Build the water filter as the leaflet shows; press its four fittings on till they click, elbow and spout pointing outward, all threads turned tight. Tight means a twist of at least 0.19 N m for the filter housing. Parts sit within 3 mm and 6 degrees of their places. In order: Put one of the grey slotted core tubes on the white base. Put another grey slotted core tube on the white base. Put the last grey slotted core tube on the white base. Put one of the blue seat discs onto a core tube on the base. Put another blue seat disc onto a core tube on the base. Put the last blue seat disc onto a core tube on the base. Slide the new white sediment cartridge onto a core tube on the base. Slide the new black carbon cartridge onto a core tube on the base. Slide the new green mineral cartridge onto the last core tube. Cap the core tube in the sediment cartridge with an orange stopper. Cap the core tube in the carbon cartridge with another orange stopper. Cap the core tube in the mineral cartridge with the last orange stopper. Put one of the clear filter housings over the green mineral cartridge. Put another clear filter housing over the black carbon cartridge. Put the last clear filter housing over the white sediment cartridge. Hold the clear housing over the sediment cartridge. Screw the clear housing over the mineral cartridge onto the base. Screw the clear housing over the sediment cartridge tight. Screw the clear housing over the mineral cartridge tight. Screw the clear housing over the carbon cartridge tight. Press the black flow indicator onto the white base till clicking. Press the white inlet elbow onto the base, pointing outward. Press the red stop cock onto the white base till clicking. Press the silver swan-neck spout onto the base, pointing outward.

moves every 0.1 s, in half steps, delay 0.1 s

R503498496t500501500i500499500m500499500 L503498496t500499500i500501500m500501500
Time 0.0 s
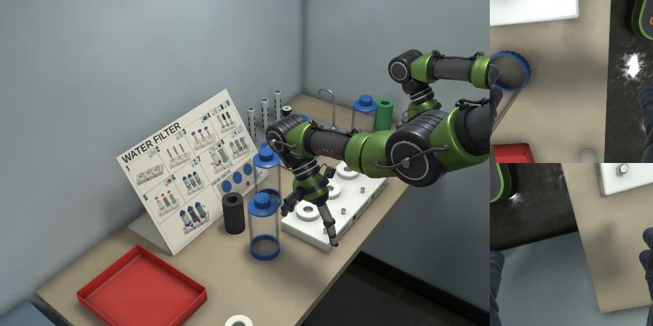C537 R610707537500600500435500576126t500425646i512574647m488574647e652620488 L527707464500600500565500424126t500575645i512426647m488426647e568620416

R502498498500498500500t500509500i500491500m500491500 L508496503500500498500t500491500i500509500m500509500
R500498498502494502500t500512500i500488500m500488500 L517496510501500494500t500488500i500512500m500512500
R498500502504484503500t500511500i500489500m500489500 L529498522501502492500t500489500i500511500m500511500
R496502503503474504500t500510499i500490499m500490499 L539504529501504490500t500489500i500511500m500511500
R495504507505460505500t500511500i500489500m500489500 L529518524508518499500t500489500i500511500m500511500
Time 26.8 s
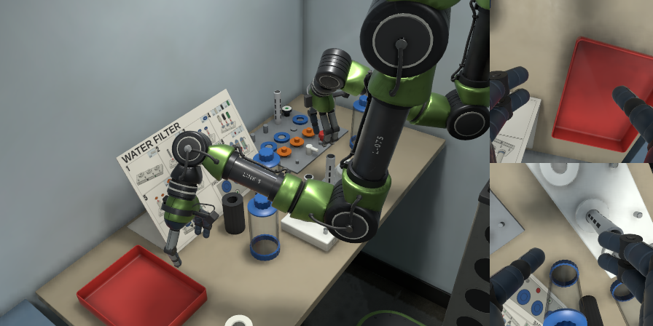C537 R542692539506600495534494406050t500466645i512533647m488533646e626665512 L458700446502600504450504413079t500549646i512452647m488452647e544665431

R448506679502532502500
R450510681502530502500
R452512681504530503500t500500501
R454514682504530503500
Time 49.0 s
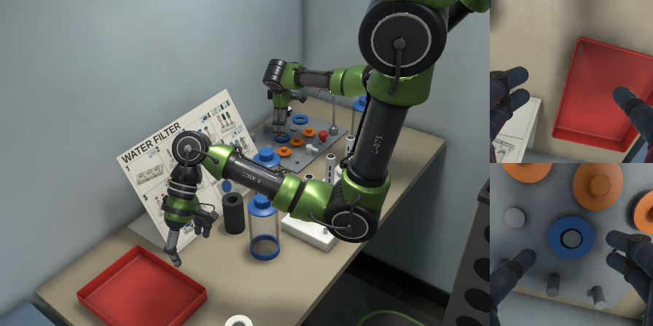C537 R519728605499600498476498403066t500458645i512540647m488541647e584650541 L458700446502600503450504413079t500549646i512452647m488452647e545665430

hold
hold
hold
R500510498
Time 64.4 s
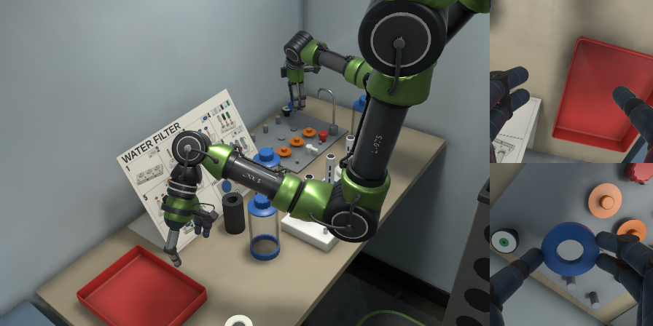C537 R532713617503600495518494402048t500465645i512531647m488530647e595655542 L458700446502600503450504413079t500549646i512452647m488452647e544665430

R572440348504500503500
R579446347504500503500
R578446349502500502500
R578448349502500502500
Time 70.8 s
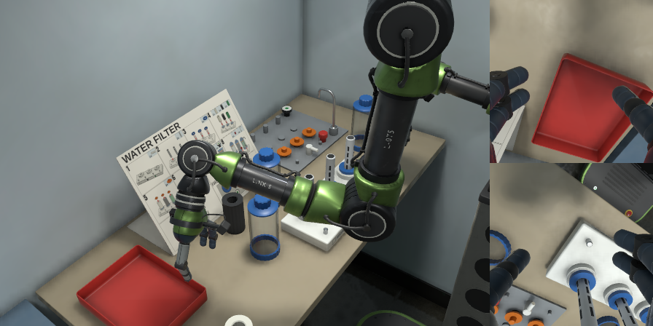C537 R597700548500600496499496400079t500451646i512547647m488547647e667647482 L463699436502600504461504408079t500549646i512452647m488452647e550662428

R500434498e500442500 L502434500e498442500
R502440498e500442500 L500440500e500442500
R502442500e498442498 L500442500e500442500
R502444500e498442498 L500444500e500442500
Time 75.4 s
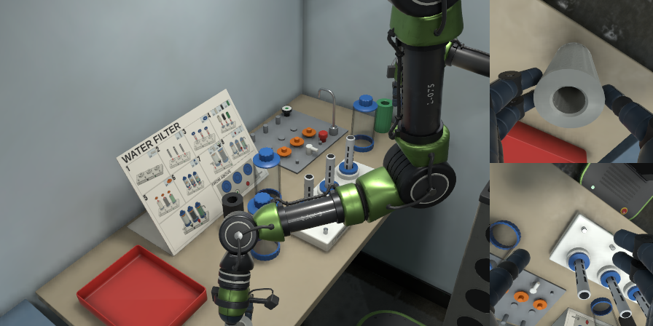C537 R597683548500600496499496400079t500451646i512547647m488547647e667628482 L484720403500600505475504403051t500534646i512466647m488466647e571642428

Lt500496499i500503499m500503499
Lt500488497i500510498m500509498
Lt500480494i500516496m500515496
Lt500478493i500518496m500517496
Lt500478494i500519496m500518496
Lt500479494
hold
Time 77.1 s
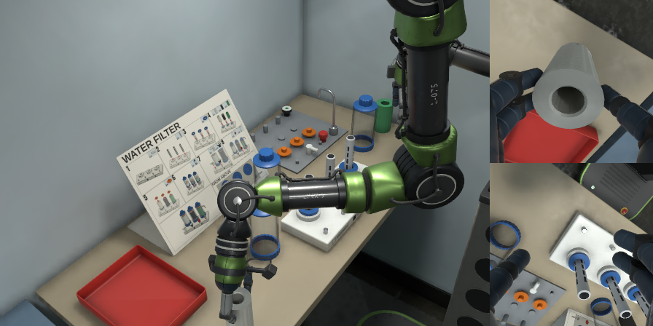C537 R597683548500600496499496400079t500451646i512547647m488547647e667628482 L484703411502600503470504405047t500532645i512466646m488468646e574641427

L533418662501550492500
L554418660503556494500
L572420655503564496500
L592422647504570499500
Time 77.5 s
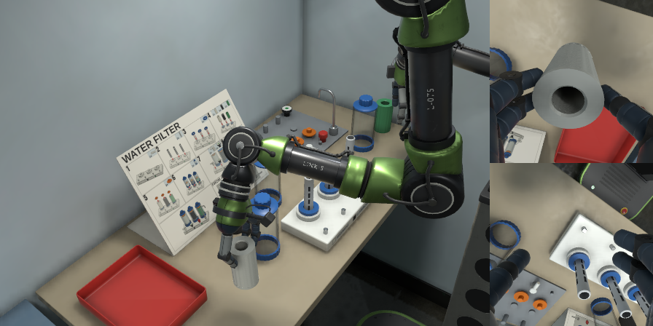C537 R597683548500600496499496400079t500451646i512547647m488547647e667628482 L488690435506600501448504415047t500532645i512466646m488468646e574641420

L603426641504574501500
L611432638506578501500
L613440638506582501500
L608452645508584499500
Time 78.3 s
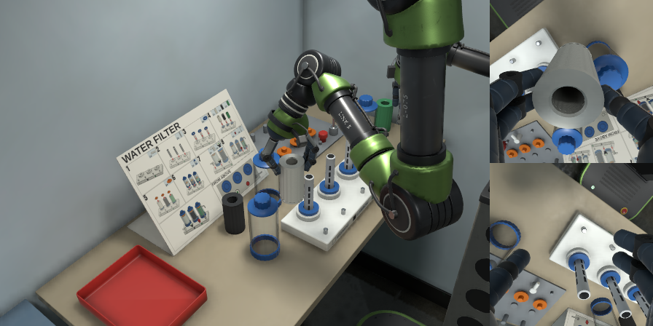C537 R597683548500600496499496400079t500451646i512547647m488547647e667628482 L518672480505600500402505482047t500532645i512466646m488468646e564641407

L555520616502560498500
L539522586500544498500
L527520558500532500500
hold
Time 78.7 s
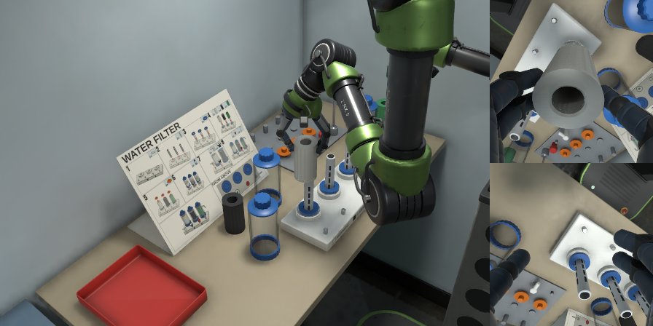C537 R597683548500600496499496400079t500451646i512547647m488547647e667628482 L527674499506600499402506516047t500532645i512466646m488468646e558643416

L508506515
L503502504
hold
hold
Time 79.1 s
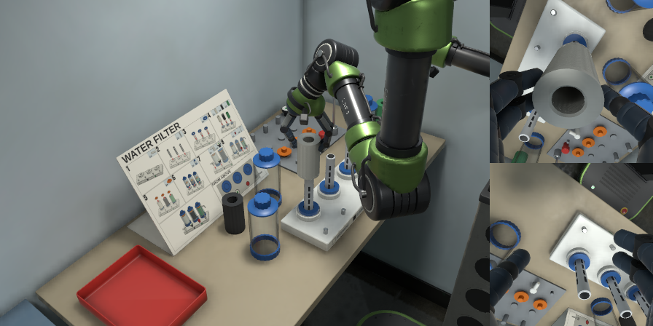C537 R597683548500600496499496400079t500451646i512547647m488547647e667628482 L529676503506600498403506524047t500532645i512466646m488468646e557643419

hold
L503508496502500500500
L503518494504500501500
L503526494
L503534496
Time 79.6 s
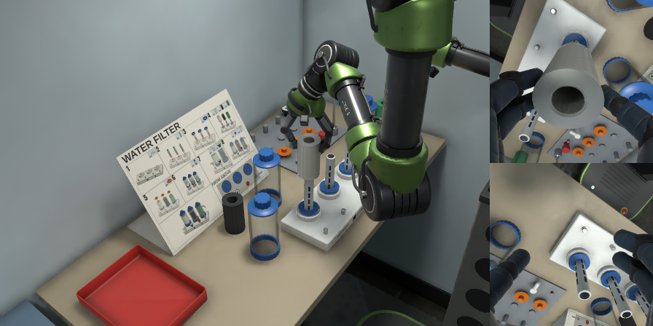C537 R597683548500600496499496400079t500451646i512547647m488547647e667628482 L529677503506600499403506524047t500532645i512466646m488468646e557643418

L500552498
L500572498
L500592498
L500600498
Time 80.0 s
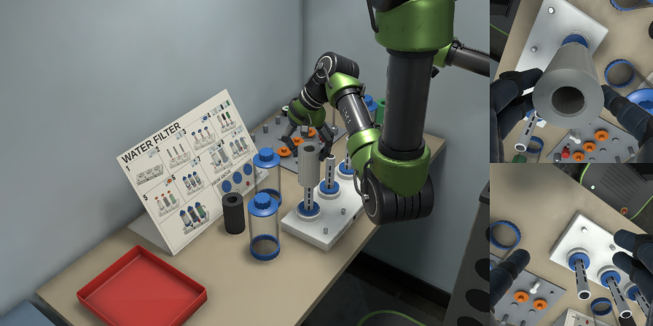C537 R597683548500600496499496400079t500451646i512547647m488547647e667628482 L530684503506600500403505524047t500532645i512466646m488468646e558642415

L500598498
L500586498
L500566498
L500546500
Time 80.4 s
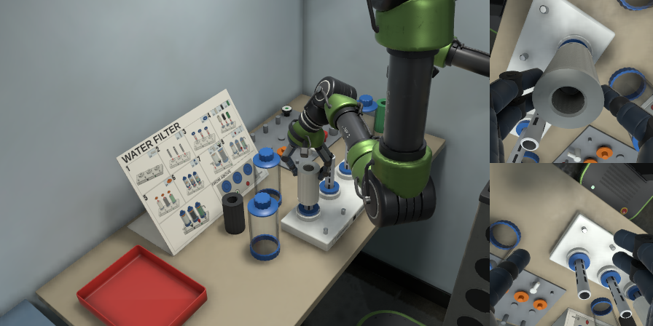C537 R597683548500600496499496400079t500451646i512547647m488547647e667628482 L530699503506600499403506524047t500532645i512466646m488468646e558642414

hold
hold
hold
hold
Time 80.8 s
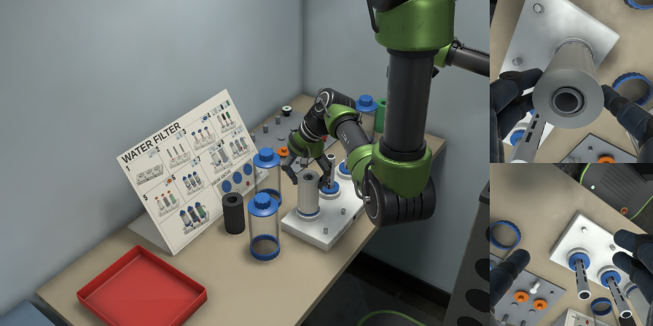C537 R597683548500600496499496400079t500451646i512547647m488547647e667628482 L529705503506600500403505524047t500532645i512466646m488468646e558642414

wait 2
Lt500489498i500510498m500509498
Lt500501500i500501500m500501500
L500498498t500501500i500499500m500499500
L500494498t500502500i500497500m500497500
L500482498t500503500i500496500m500496500
L498466500t500508500i500492500m500492500
L488446500500498500500t500514500i500488500m500487500
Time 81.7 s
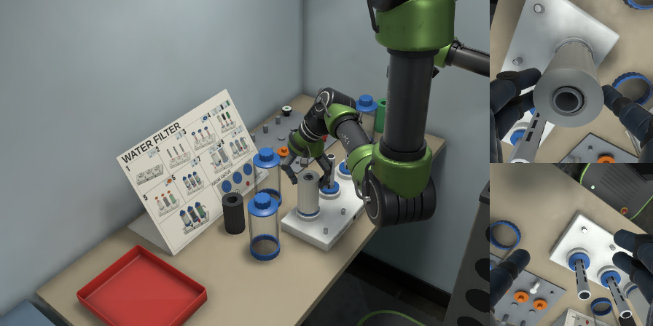C537 R597683548500600496499496400079t500451646i512547647m488547647e667628482 L530704503506600500403505524054t500535645i512463646m488465646e558642414

L470432500500492498500
L428436499500480498500
L383456497498470498500i500498500
L349492494498462500500
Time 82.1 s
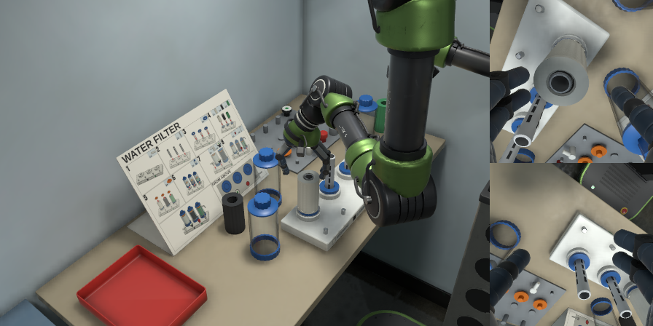C537 R597683548500600496499496400079t500451646i512547647m488547647e667628482 L526695503506600500402506521078t500548645i512453647m488453647e558642415

L333522494498460502500
L334550490497460504500
L344562490497462506500
L364564488497466506500
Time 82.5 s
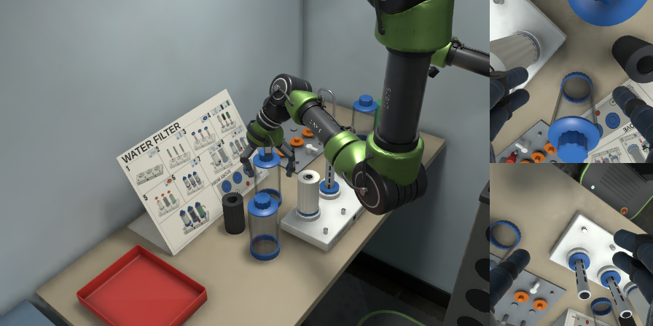C537 R597683548500600496499496400079t500451646i512547647m488547647e667628482 L502696503507600501400507501080t500549645i512452647m488452646e556643426

L388556489497472506500
L420542492499480504500
L446530493499486504500
L470516496
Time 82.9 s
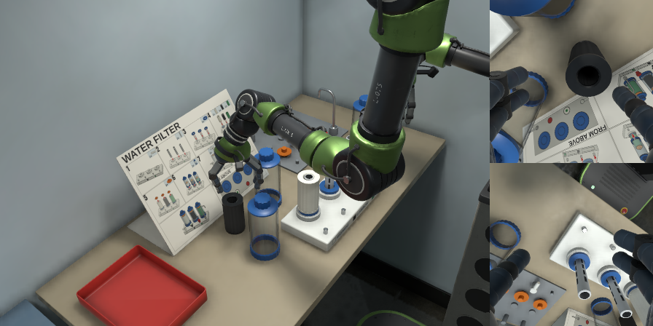C537 R597683548500600496499496400079t500451646i512547647m488547647e667628482 L483705501505600500401505484080t500549645i512452647m488452646e549642435

hold
L496502497
hold
hold
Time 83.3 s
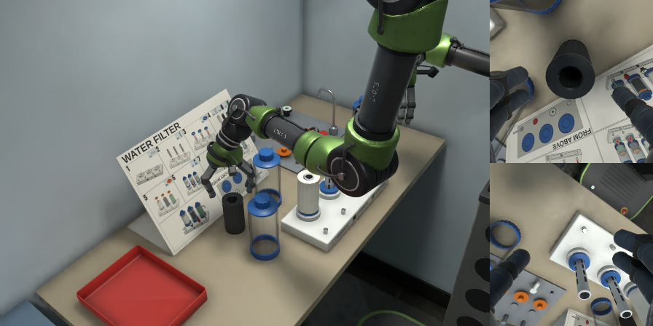C537 R597683548500600496499496400079t500451646i512547647m488547647e667628482 L479707501504600500402504481080t500549645i512452647m488452646e547642437

hold
hold
L502500498
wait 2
L502514500t500494500i500505500m500505500
L504528501500502498500
L504544501t500494500i500505500m500505500
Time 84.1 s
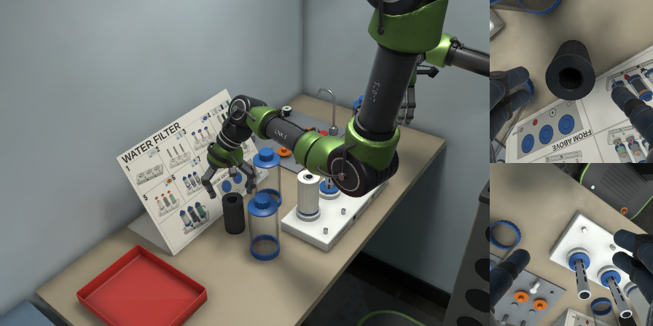C537 R597683548500600496499496400079t500451646i512547647m488547647e667628482 L479708501504600500402504481075t500546645i512454647m488454646e547642437

L502552500t500494500i500505500m500505500
L502552500502500500500t500495500i500505500m500505500
L502546500t500495500i500505500m500505500
L502532498t500495500i500505500m500505500
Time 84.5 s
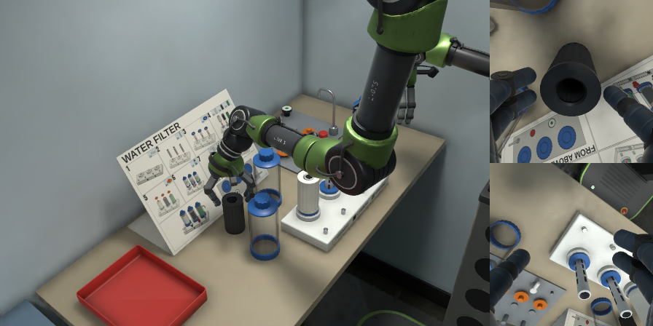C537 R597683548500600496499496400079t500451646i512547647m488547647e667628482 L479716501505600501402505482062t500539645i512460647m488460646e546642438

L502522498t500495500i500505500m500505500
Lt500495500i500505500m500505500
Lt500495500i500505500m500505500
Lt500501500i500505500m500505500
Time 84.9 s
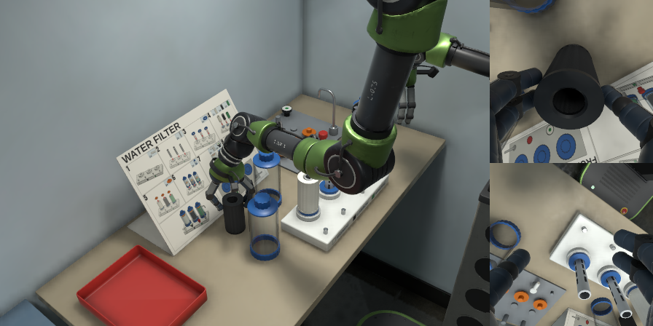C537 R597683548500600496499496400079t500451646i512547647m488547647e667628482 L479720501505600501402505482052t500534645i512465647m488465647e546642439

Li500501500m500500501
Lt500492499i500505499m500506499
Lt500482496i500511498m500511498
Lt500476493i500516496m500517496
hold
Li500518496m500518496
Lt500479494
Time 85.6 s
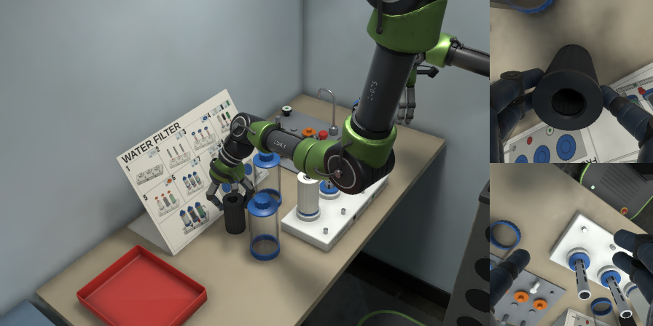C537 R597683548500600496499496400079t500451646i512547647m488547647e667628482 L479720501505600501402505482047t500531644i512467646m488467647e546642439

L500496500
L500486500
L500470500
L502444498
L506420499
L518394498500504500500
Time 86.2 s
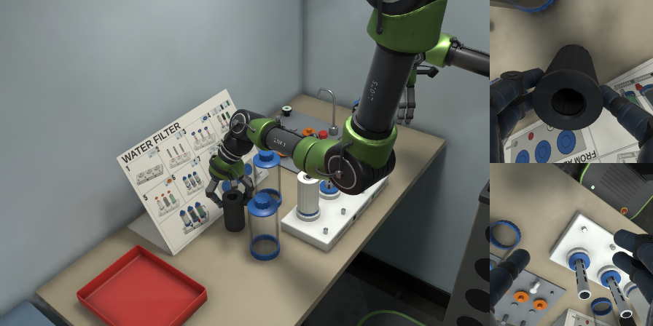C537 R597683548500600496499496400079t500451646i512547647m488547647e667628482 L479717501505600501402505482047t500531644i512467646m488467647e546642438

L538376501500506500500
L566366505500512500500
L592364508500516500500
L613370513498522500500
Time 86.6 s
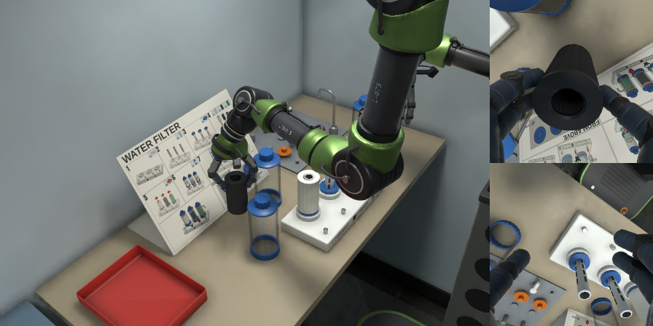C537 R597683548500600496499496400079t500451646i512547647m488547647e667628482 L484699502504600501401504484047t500531644i512467646m488467647e550643434

L629378519498526500500
L642394527498532498500
L650410538498538498500
L657432551499542496500
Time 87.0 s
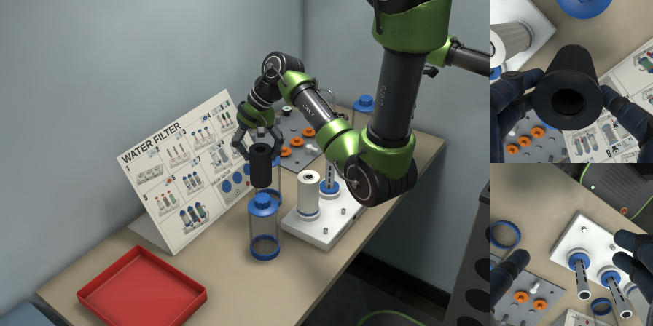C537 R597683548500600496499496400079t500451646i512547647m488547647e667628482 L502680505503600500400503497047t500531644i512467646m488467647e554643429

L659452563499544496500
L654476571501544496500
L646496572501542496500
L627512563501538496500
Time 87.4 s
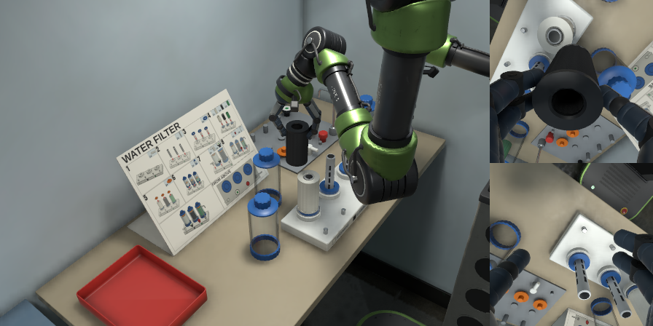C537 R597683548500600496499496400079t500451646i512547647m488547647e667628482 L526671513504600499402504520047t500531644i512467646m488467647e555643431

L604522552500532498500
L576522538500524498500
L549520525500516500500
L528512514
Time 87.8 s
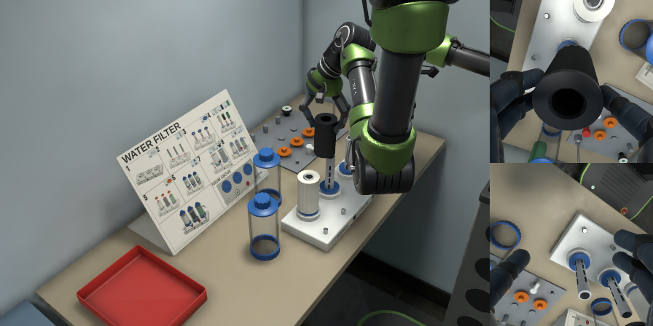C537 R597683548500600496499496400079t500451646i512547647m488547647e667628482 L543674522504600497407505537047t500531644i512467646m488467647e556643435

hold
hold
hold
hold
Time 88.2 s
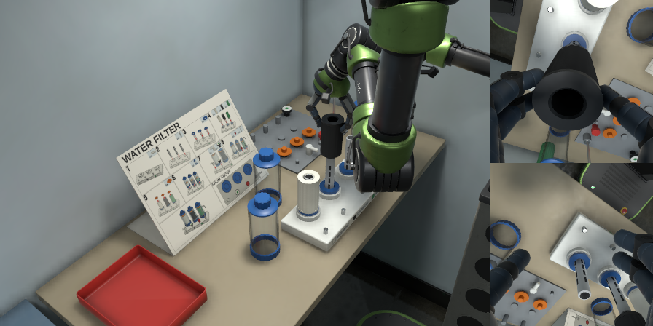C537 R597683548500600496499496400079t500451646i512547647m488547647e667628482 L547676524504600497409505541047t500531644i512467646m488467647e556643436

L499506496500500498500
L497514494503500496500
L497522494
L499526496
L501534496
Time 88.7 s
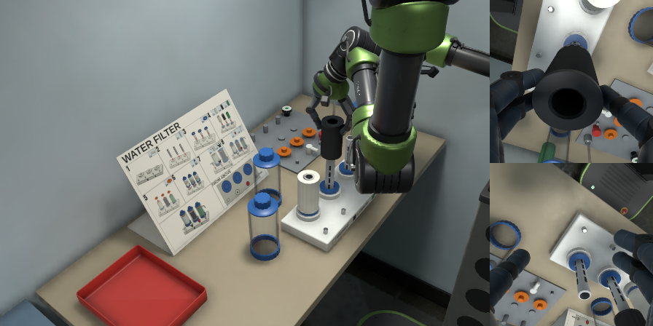C537 R597683548500600496499496400079t500451646i512547647m488547647e667628482 L547677524506600498409506541047t500531644i512467646m488467647e556643434

L500546498500500500500
L500564498
L500578498
L500588498
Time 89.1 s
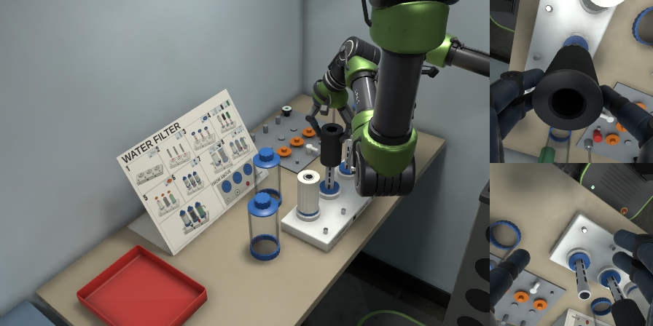C537 R597683548500600496499496400079t500451646i512547647m488547647e667628482 L547684524506600498409506541047t500531644i512467646m488467647e556643433

L500590498
L500580498
L500566498
L500548498
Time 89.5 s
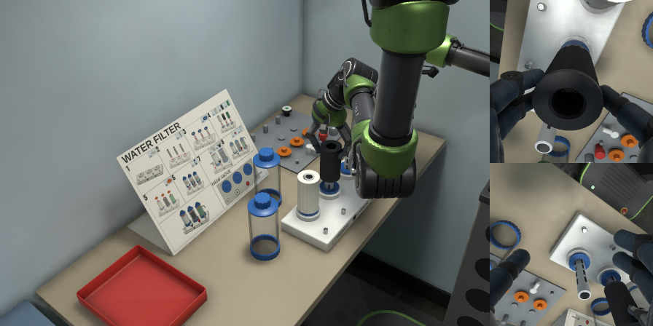C537 R597683548500600496499496400079t500451646i512547647m488547647e667628482 L547698524506600498409506541047t500531644i512467646m488467647e556643432

L500532498
L500518498
hold
hold
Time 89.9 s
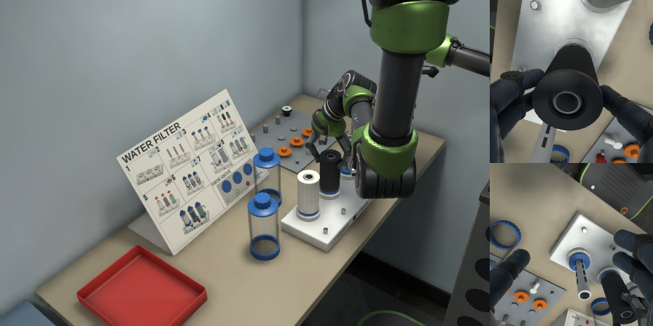C537 R597683548500600496499496400079t500451646i512547647m488547647e667628482 L547705524506600498409506541047t500531644i512467646m488467647e556643432

hold
R498500512500510500500 Lt500484497i500514498m500514497
R496500528501524496500 L500498498t500495499i500505499m500505499
R492502561503548492500 Lt500501500i500499500m500499500
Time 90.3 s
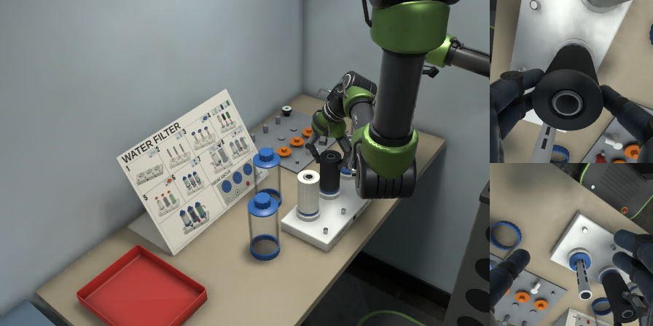C537 R597683549500600496497496400079t500451646i512547647m488547647e667628482 L547705523506600498409506541048t500532645i512467647m488467647e556643431

R488506591504570486500 L498494498t500502500i500498500m500498500
R490508626504594482500 L498482500t500503500i500497500m500497500
R498508651504612482500 L498468500t500503500i500496500m500496500
R521508666503620490500 L494452499502492498500t500507500i500493500m500493500
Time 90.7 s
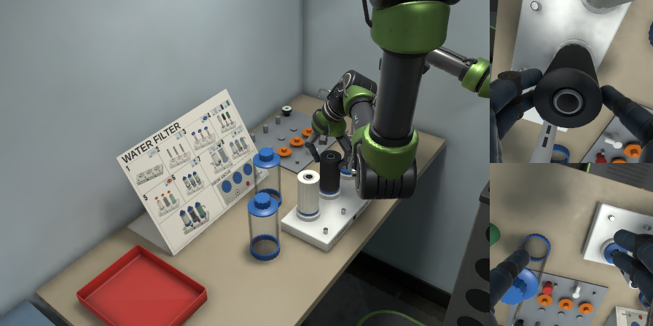C537 R596684563505600497460499408079t500451646i512547647m488547647e652636488 L546703523506600498409506541054t500535645i512464647m488464647e556643431

R542510671504622499500 L488442498506480499500i500495500m500495500
R559524667505620507500 L476446497513454496500t500505501m500498500
R564540660506618513500 L462458495521428493500
R554566644506610513500 L448474493526402487500
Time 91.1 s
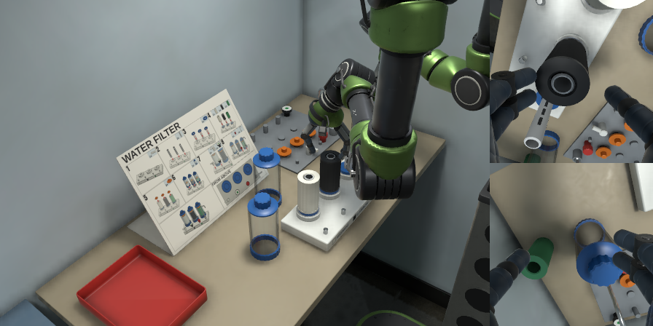C537 R601687589502600495413499451079t500451646i512547647m488547647e629643506 L544696524507600503404506528065t500541645i512459647m488459647e556643431

R536584628507600509500 L437486492531386482500
R519590603505582505500 L431492491529376478500
R508584580506562501500 L431496491530372474500
R503564553504542499500 L431496489528370471500
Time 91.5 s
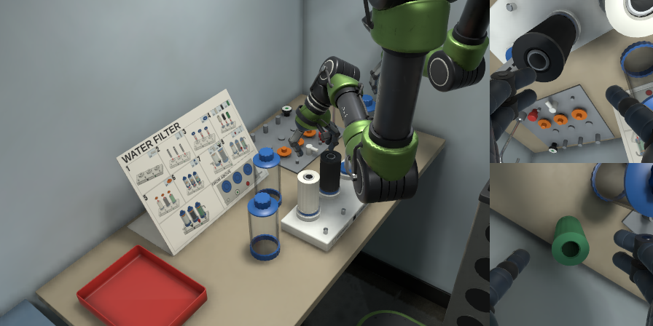C537 R607700609495600498400495501079t500451646i512547647m488547647e621642526 L535693523509597524406516471066t500542646i512459647m488459647e555643429

R502544533504526499500 L433498485528370469500
R500522516502514500500 L436498482526370469500
L438496480524370469500
R500502500 L440494480524370471500
